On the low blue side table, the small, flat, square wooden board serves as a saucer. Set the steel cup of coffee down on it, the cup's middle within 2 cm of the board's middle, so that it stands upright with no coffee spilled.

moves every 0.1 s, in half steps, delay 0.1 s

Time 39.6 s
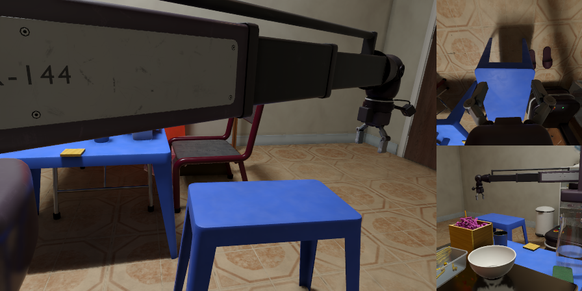C517 R599553431500600500523500403070e581504413

hold
R494500502
R486500505502498499500
R472500512502494499500
R454500518502490499500
R438500524503486498500
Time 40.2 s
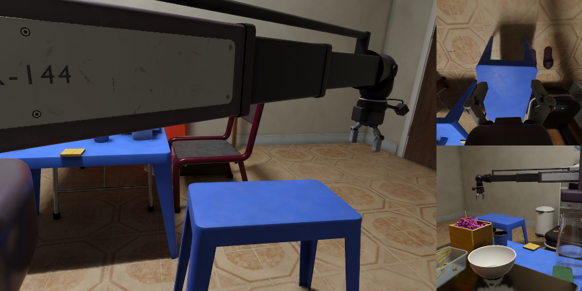C517 R595553433501600501526500403070e578504414

R425500529505484497500
R414500534505482497500
R406500537506480498500
R403498539506480498500
R401498540507480495500
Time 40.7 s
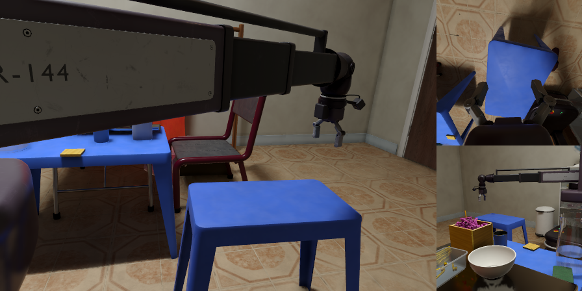C517 R572553441503600506542504409070e557504418

R398500540507478495500
R400500539506478498500
R400498539506478498500
R402496538507480495500
R400498539507480495500
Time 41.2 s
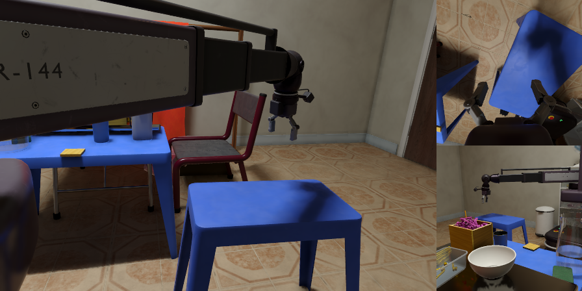C517 R544553452505599512560507420070e531504424

R400498539506478498500
R400498541506478498500
R400498541506480498500
R398498540508480497500
R400498539508478497500
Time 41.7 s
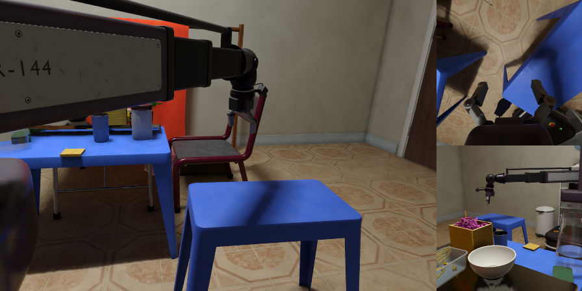C517 R516552463505598518574508434070e506504430

R400498539505478497500
R398498540505478497500
R400496539508478497500
R398496540508480497500
R400496541506480498500
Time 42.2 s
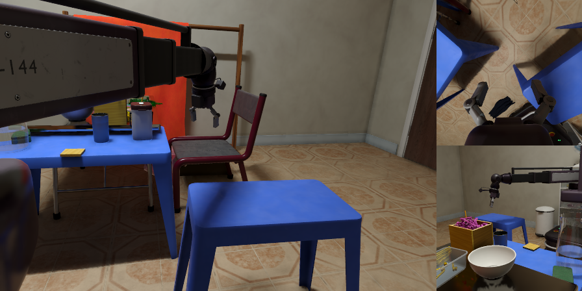C517 R488552474505597526587509451070e482504436

R401496540505478497500
R401496540505478497500
R398496540506478498500
R400498539508478497500
R400496539508480497500
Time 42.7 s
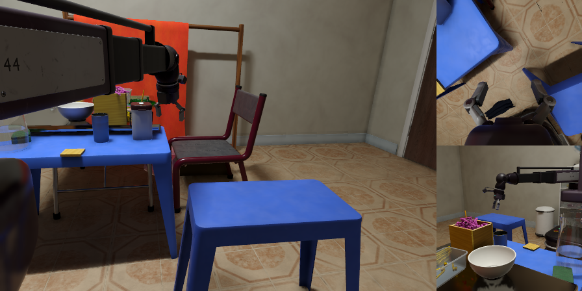C517 R460551485502595531595508470070e459504444

R400496539506480498500
R401496540506478498500
R398496540507478495500
R398496540507478495500
R400496539506480498500
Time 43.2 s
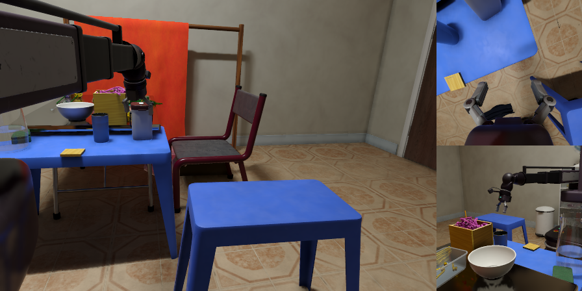C517 R432550496499593537599505490070e436504452

R403496539506480498500
R404496538506480498500
R409496535506480498500
R419496530505482497500
R428498529505484497500
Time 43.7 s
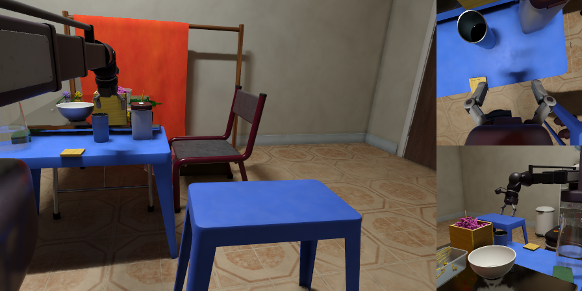C517 R406549506494591541600502509070e414504460

R438498527504486499500
R449498521503490500500
R463496514502492499500
R477498509
R488498504
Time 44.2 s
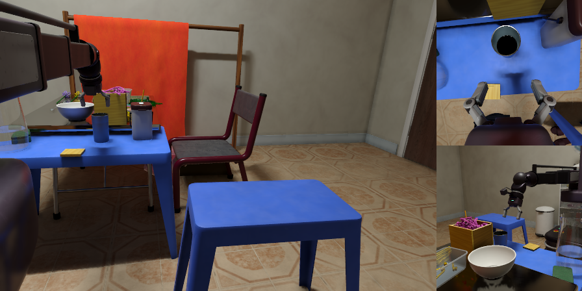C517 R391548512492590543598500520070e401504466

R496500501501498502500
hold
R500500500500500500500
hold
hold
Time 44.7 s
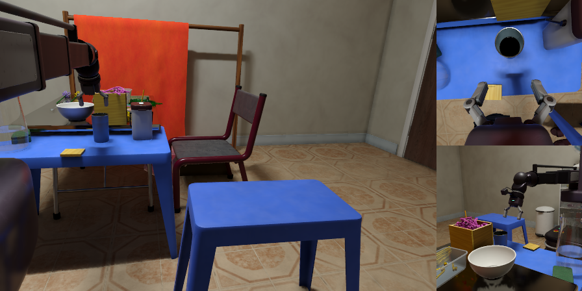C517 R390548512491590543598500521070e400504466

R502506499e502506499
R502518499e502520499
R500534500e500532500
R500548500e498542504
R500556500e499544506
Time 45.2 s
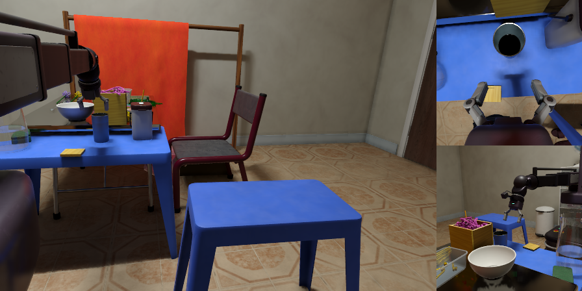C517 R390553512491590543598500521070e400508466

R500556500e499544506
R500554500e500544503
R500546500e500544497
R500534500e501536494
hold
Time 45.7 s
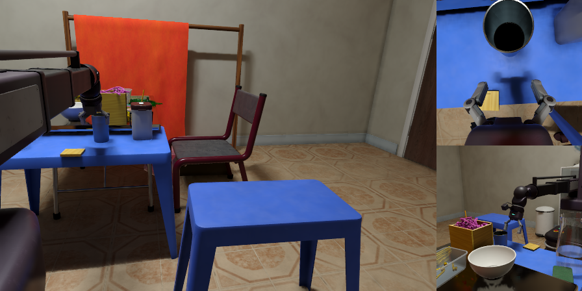C517 R390566512491590542598500521070e400521466

hold
hold
hold
R499500513
R497500527
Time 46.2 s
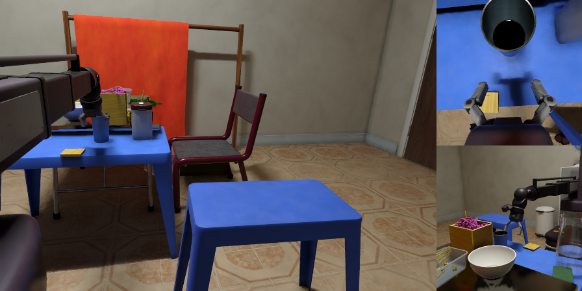C517 R390567512491590543598500521070e400523466

R494500541
R492498547503500500500
R491498553
R491498553
R490498549
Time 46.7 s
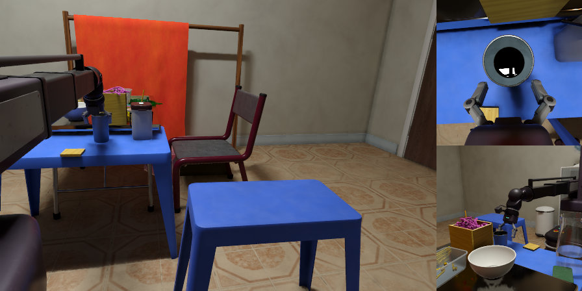C517 R388567524491590544598500521070e398523477

R492498540
R494498529503500500500
R497498517
hold
R500500503
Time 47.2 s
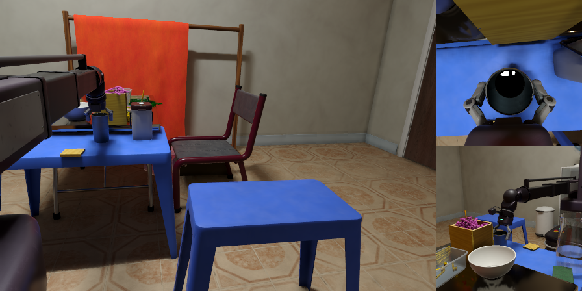C517 R386566533491589545598500521070e396523486

hold
R500500500
R500500500500500500478
R500500500
hold
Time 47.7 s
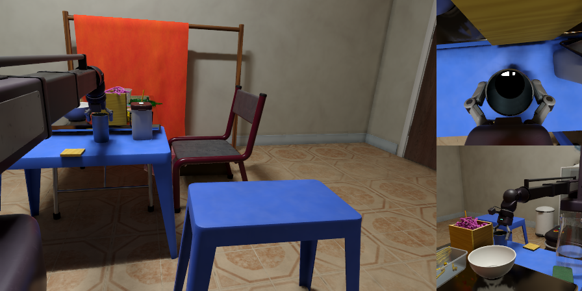C517 R386566533491589545598500521066e396523486

hold
hold
hold
R500496500
R500484500e500484500
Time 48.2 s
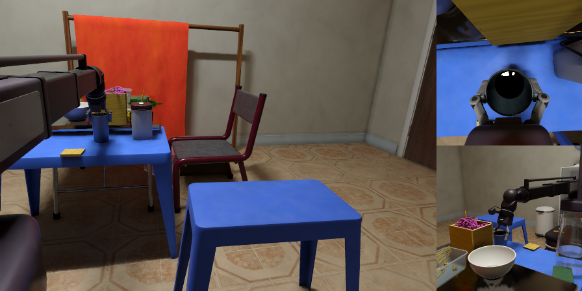C517 R386566533491589545598500521060e396523486

R500470500e500470500
R500466500e500466500
R502474499e500476500
hold
hold
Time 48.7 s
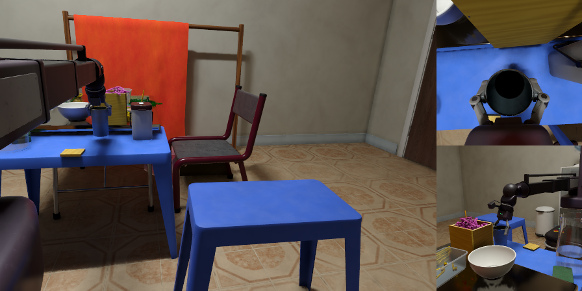C517 R386560533491589545598500520060e396517486

hold
hold
R497500492
R495500482
R493498466500498500500
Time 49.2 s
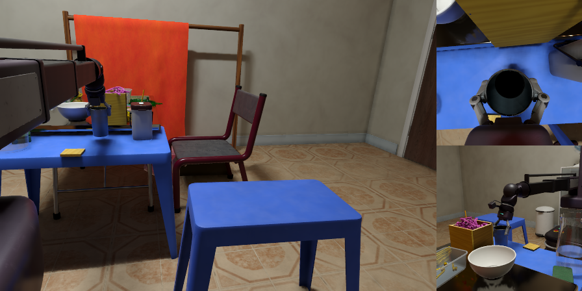C517 R386560532491589545598500521060e396517485

R490498451
R486498439500496500500
R485500430
R483500421498496501500
R481500418500494500500
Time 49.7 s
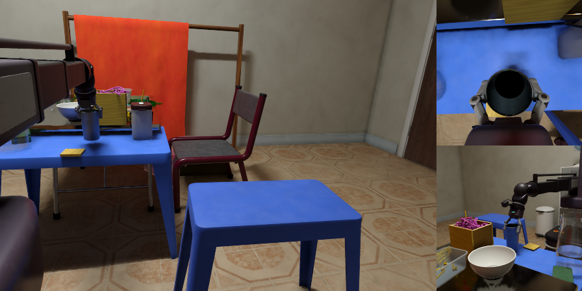C517 R382560516490589544597500523060e394517472

R481498421500494500500
R483500427
R486500434500498500500
R486500446500496500500
R492500464
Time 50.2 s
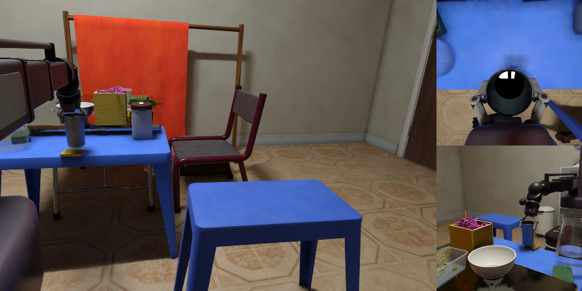C517 R378560496488589544596500527060e391517451

R497500478
R498500490
hold
hold
hold
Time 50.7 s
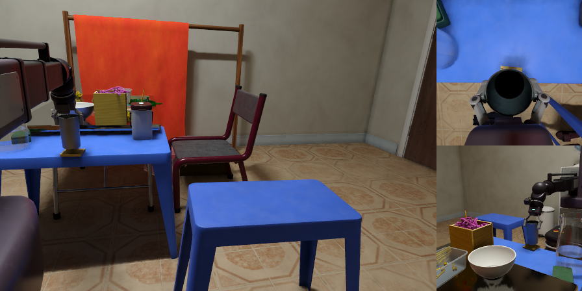C517 R377560492487589544596500528060e390517446

R502504499
R502514499e502516499
R500522500e500524500
R500522500e500524500
hold
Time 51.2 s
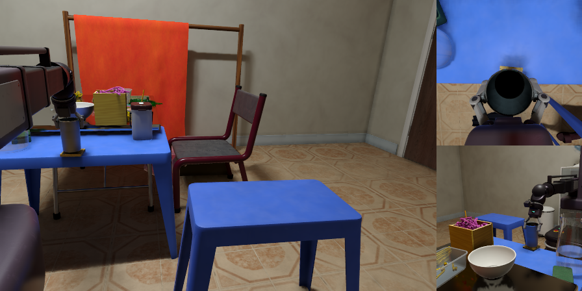C517 R377563492487589544596500528060e390519446

hold
hold
hold
R500502500500500500510
hold
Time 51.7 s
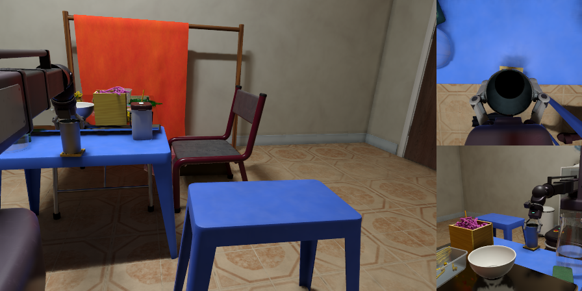C517 R377564492487589544596500528060e390521446

hold
hold
R502500499
R503500490
R508500480499500498500
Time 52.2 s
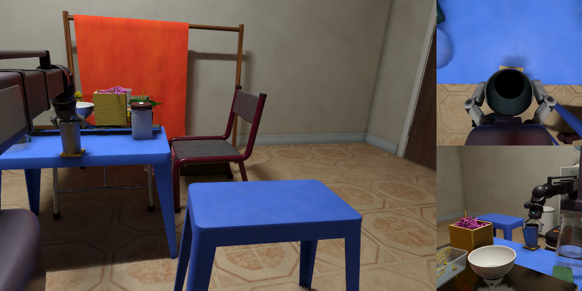C517 R377565491487589544596500528070e390521446

R511500463
R515500448498500501500
R518500436498500501500
R520500432497500500500
R519500433
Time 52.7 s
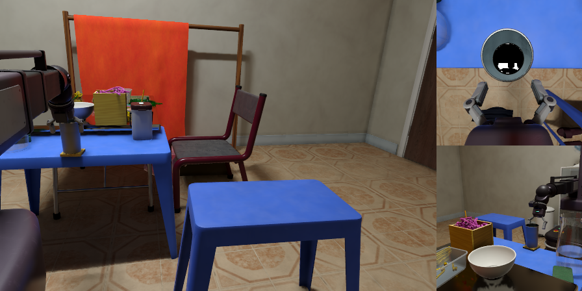C517 R381565478487589543596500528070e394521435

R518500438
R514502451
R510502469499500498500
R505500487
hold
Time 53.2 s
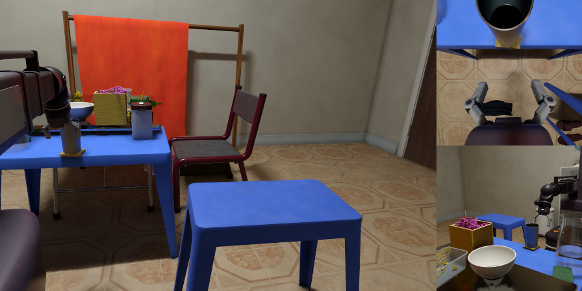C517 R384565465488590542596500528070e398521420

R500500500
hold
hold
hold
hold
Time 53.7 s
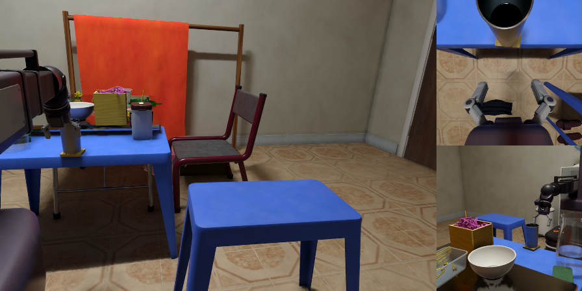C517 R384565465488590542596500528070e398521420

hold
hold
hold
hold
hold
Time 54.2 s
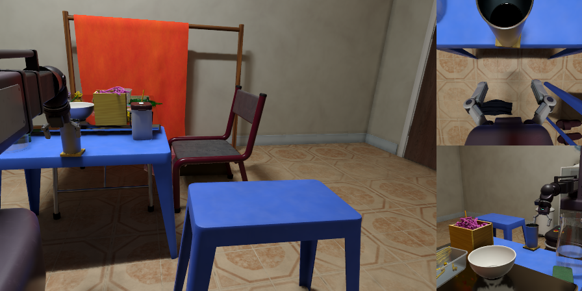C517 R384565465488590542596500528070e398521420

done
